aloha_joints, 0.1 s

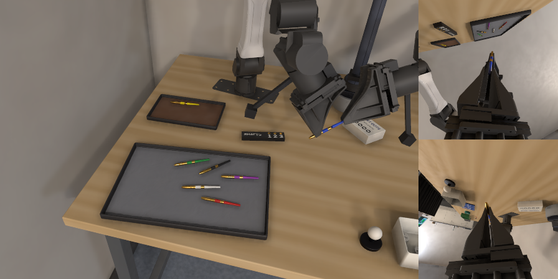R joints 34 4 103 53 57 -86, 333 -44 926, -8 61 -79, -82 -49 -30, 5. L joints 51 -24 148 -15 81 -29, 291 11 946, 48 -82 -31, 85 34 41, 16. Camera 958 12 1398, -69 -33 -64, -43 90 0
[0.884, -0.421, 2.578, -0.265, 1.418, -0.499, 0.22, 0.602, 0.076, 1.793, 0.928, 0.994, -1.498, 0.07]

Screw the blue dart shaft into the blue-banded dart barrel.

[0.884, -0.421, 2.578, -0.291, 1.518, -0.069, 0.22, 0.602, 0.076, 1.793, 0.928, 0.994, -1.498, 0.01]
